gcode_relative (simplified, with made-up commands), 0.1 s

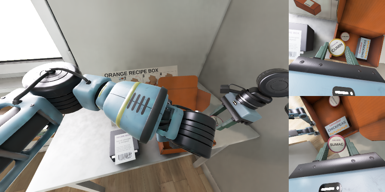R 446 -303 153, 4 30 -95, 99 -13 0, 53. L 413 -86 137, 50 6 -86, 11 -99 0, 53. Base. Head 0 41. Camera 211 0 499, 75 0 -66, 0 -100 0

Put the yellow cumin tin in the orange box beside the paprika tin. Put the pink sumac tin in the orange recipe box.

T1 G91 G1 X0.0 Y0.0 Z0.0 A0.0 B0.0 C0.0 S50.5
T2 G91 G1 X3.9 Y-15.1 Z-16.5 A0.4 B0.3 C0.1 S50.4
